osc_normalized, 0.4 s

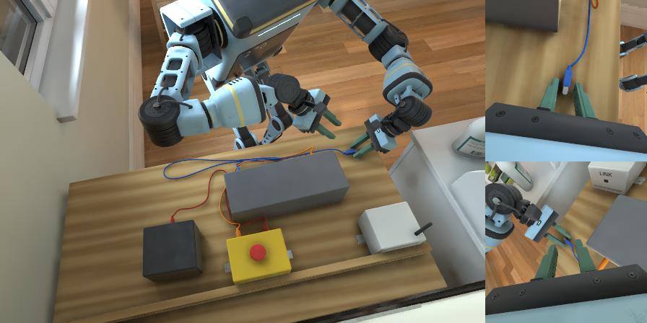R 521 -79 165, 55 50 -67, 40 -86 -31, 32. L 567 19 16, -27 -50 -82, -87 49 -1, 27. Base. Camera 814 -557 869, -45 25 -86, 58 81 -6

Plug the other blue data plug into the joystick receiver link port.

[0.000, 0.000, 0.000, 0.000, 0.000, 0.000, 0.42, 0.000, 0.000, 0.000, 0.000, 0.000, 0.000, 1.00, 0.000, 0.000, 0.000]
